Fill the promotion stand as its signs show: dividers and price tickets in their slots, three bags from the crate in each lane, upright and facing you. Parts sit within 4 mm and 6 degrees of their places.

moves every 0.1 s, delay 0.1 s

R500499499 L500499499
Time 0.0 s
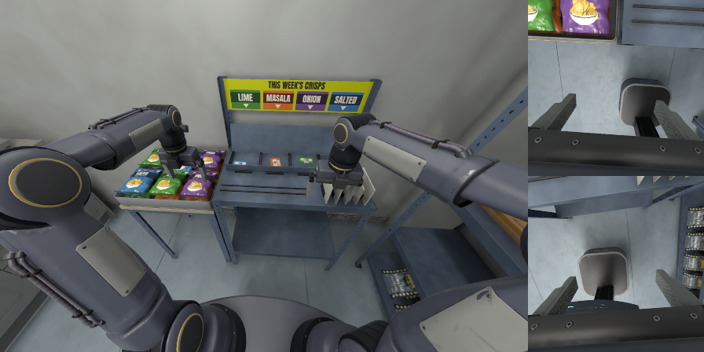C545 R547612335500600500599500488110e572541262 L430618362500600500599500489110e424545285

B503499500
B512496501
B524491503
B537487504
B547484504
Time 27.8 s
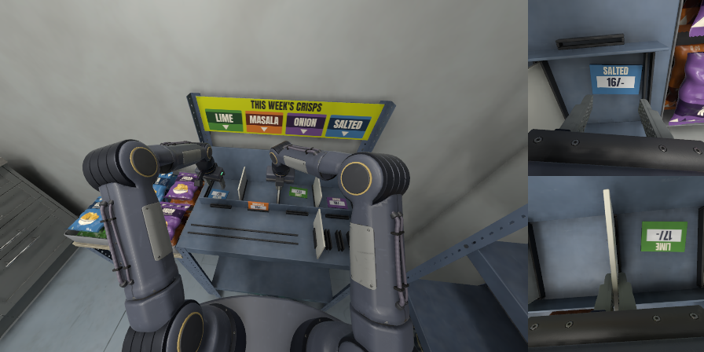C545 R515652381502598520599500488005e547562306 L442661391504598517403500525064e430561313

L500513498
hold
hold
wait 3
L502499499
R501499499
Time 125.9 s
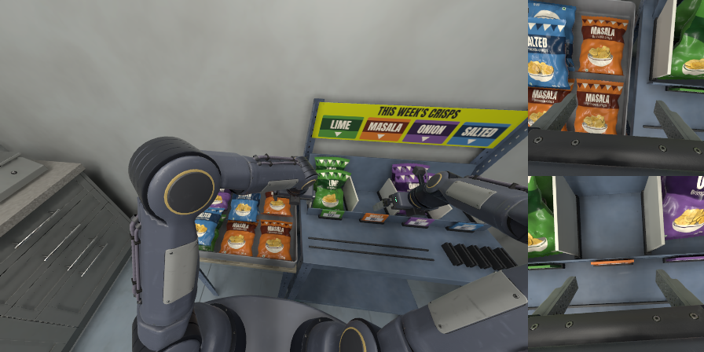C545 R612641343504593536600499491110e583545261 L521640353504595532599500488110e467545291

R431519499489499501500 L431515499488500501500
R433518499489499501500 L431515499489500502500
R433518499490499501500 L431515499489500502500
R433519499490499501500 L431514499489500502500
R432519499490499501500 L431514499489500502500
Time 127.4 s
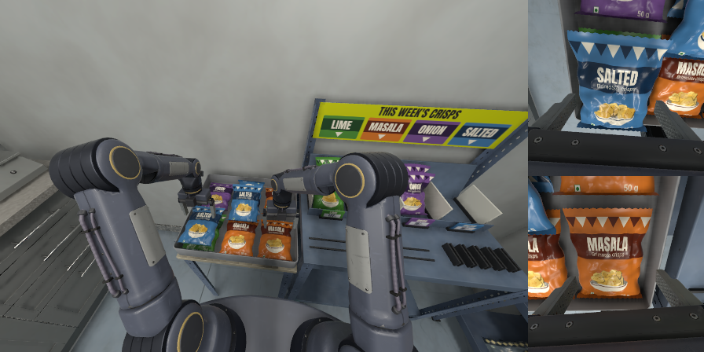C545 R514671343500599483600500496110e544560304 L430664353498598481599499488110e428555305

R493511499499500501500 L501499499
R499504499
R501500499
hold
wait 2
L502499499
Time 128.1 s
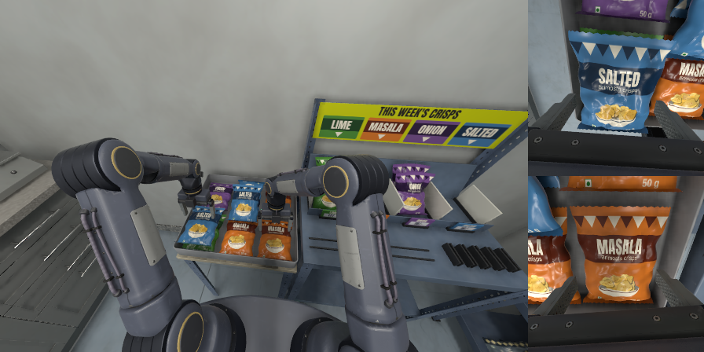C545 R509677344499598481600500497110e540564307 L430665354498598481599500488110e428555306

R503500500 L503499499
hold
hold
hold
R502507499500503500500 L501507499
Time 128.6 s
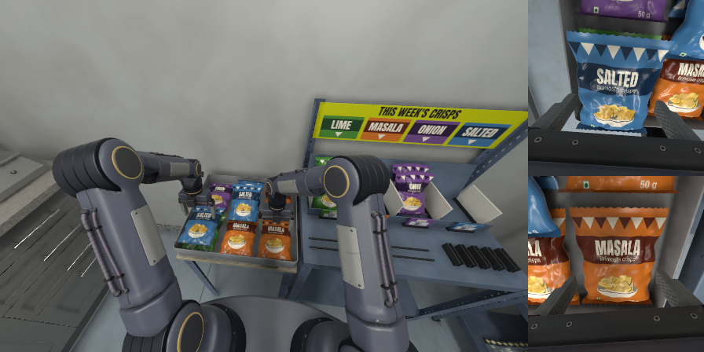C545 R510677344499598481600500497110e540564308 L430665354498598481599500488110e428555306

R504515499500506500500 L501516499
R505525499500506500500 L501525499
R503530500500505500500 L501530499
R502531499 L501531499
R501528499 L501528499
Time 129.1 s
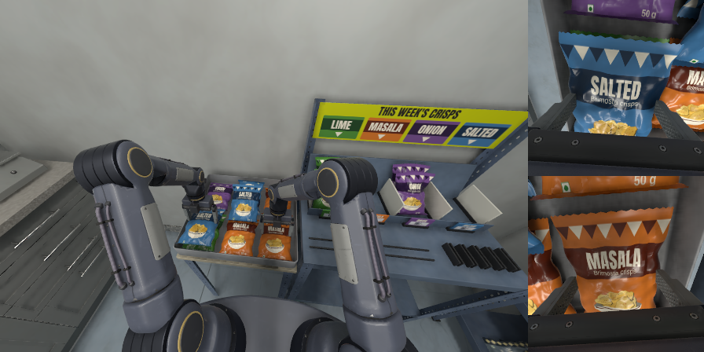C545 R511688344498598480599500488110e539569312 L430677354498598481599500488110e428560311

R501522499 L501521498
R501516499501500500490 L501514498500500500490
R501509499501500500490 L500507499500500500490
R501505499500500500490 L500504499500500500490
L500501499500500500490
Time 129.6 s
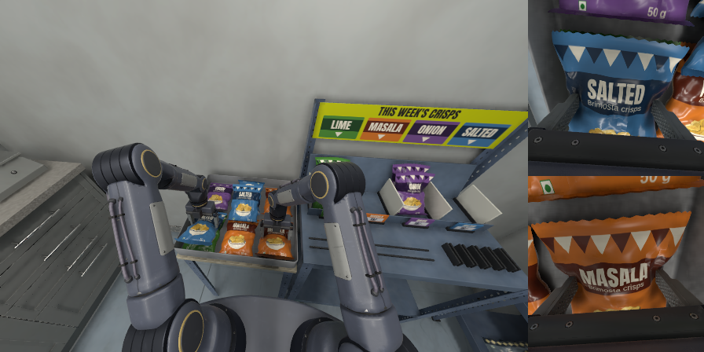C545 R511696344498598481599500488109e537575316 L430685354498598481599500488100e428565317

R501503498500500500490 L501500498500500500490
R501503498500500500490 L501500498500500500490
R501503498500500500490 L500500498500500500490
R501503498500500500490 L500500499500500500490
R501503498500500500490 L500500499500500500490
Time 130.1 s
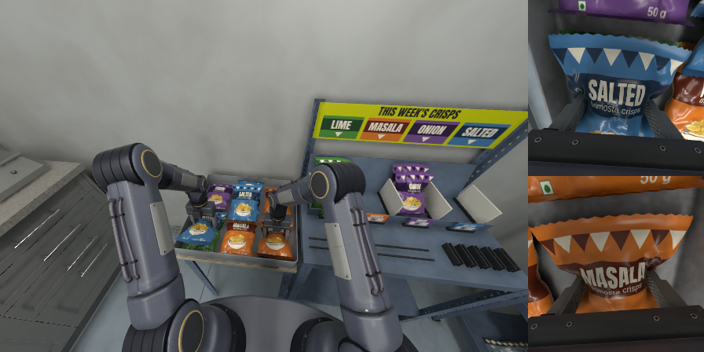C545 R511696344497598481599500488083e538575316 L430685354498598481599500488076e428565317

R501503499500500500490 L501500498500500500490
R501503499500500500490 L501500498500500500490
R501503498500500500490 L500500499500500500490
R501503498500500500490 L500500499500500500490
R501502499500500500490 L500501498500500500490
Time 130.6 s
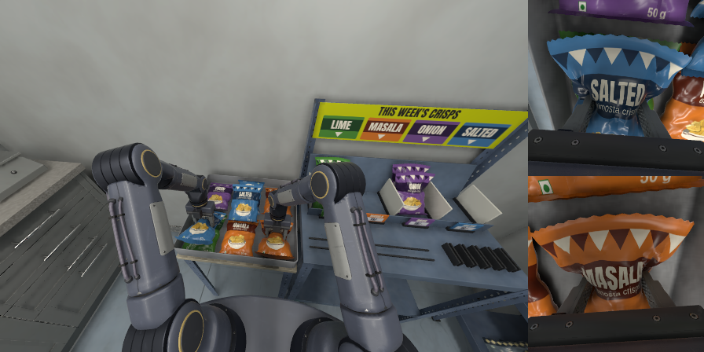C545 R511696344497598481599500488063e538576316 L430685354498598481599500488058e428565317

R501503499500500500490 L501501498500500500490
R501503498500500500490 L501500498500499500490
R501503498500500500490 L501500498500499500490
R501503498500500500490 L500500498500500500490
R501503499500500500490 L500501499500500500490
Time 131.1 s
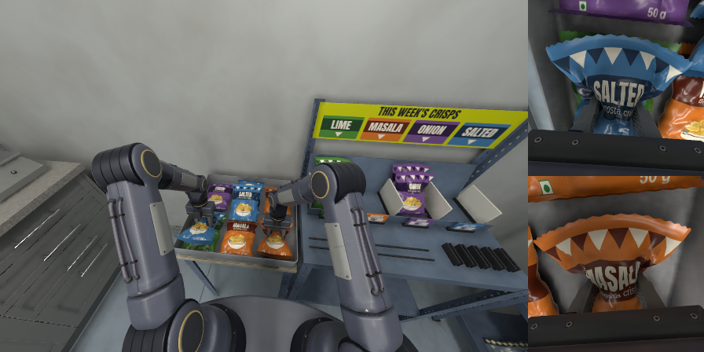C545 R511696344497598481599500488049e538575316 L431685354498598481599500488040e429565317

R501503499500500500490 L500501499500500500490
R501504498500500500490
R501504498500500500490
R501504498500500499490
R500504498500500499490 L500501498500500500494
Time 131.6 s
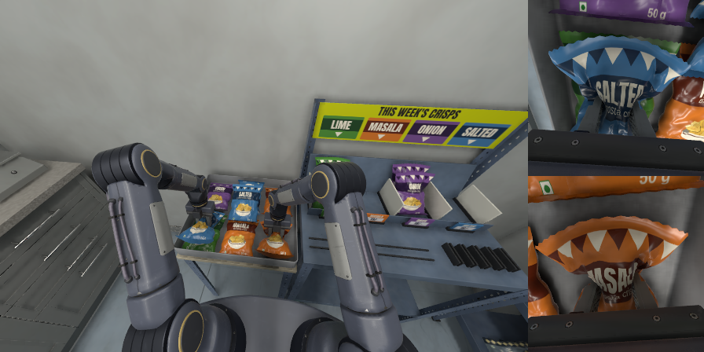C545 R511696344497598481599500488037e538575316 L430685354498598482599500488035e428565317

R500503498
R501500498 L500497498
R501495498 L501493498
R501486498500500500494 L501484498
R501474498 L501474498
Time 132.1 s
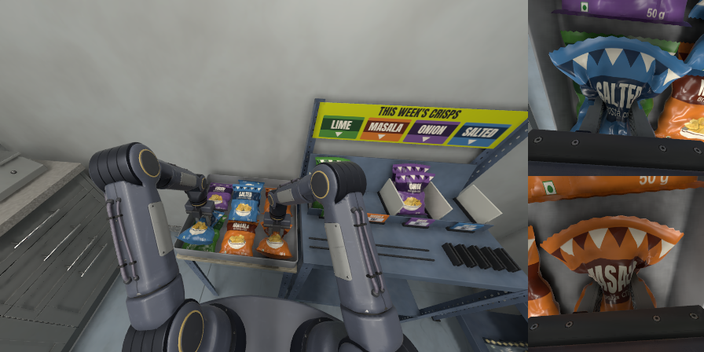C545 R511694344498598481599500488033e538575315 L431683354498598481599500488033e428564316

R501462498 L501463499
R500454499 L501455499
R500452499 L500453498501500500500
R501451500 L500454498504500500500
R503451499502500500500 L500456497510500499500
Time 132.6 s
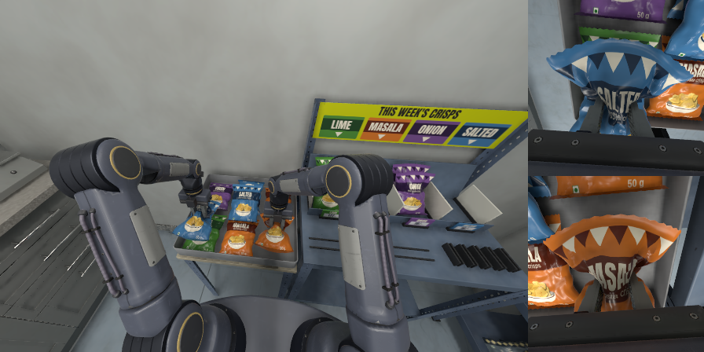C545 R511673344498598481599500488032e541563307 L430662353498599483599500488032e428555305

R507452498504500500500 L500459496516500498500
R515454495510500499500 L500460496521500497500
R525458493515500498500 L500463495522500498500
R533460492521500498500 L500469496520500498500
R538463491524500497500 L501477497515500498500
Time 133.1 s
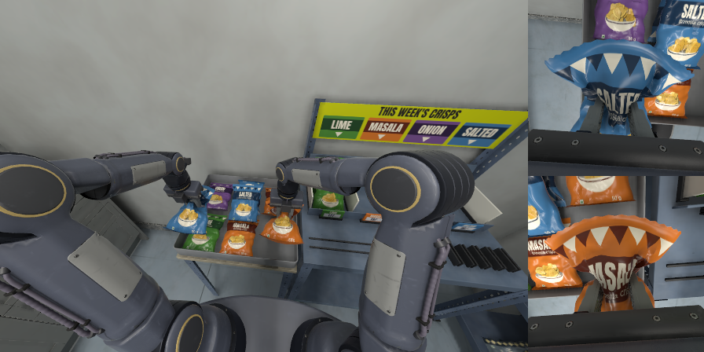C545 R517652343499600494599500488032e549548289 L430644352501599511599500488032e423543279

R533469492521500497500 L500487498509500499500
R524477494515500498500
R513488498508500499500
R505496499
hold
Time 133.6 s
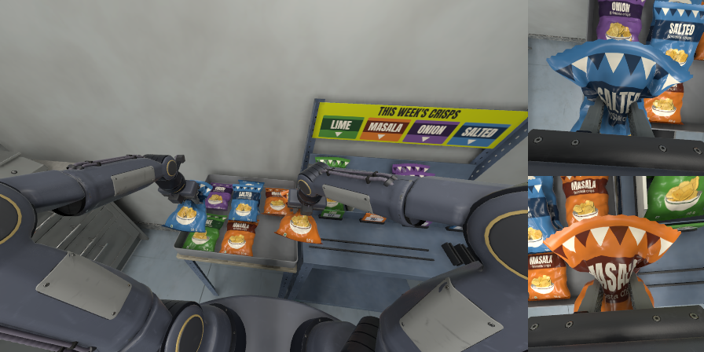C545 R531638340503597526599500488032e560539266 L430638352503597526599500488032e421541269

R500499499
hold
hold
hold
B500496500
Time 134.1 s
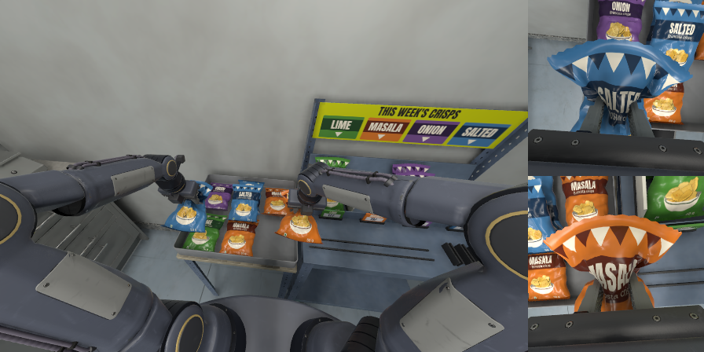C545 R531638340503597526599500488032e560539266 L430638352503597526599500488032e422541269

B500488500
B500479500
B500472500
B500465500
B500457500
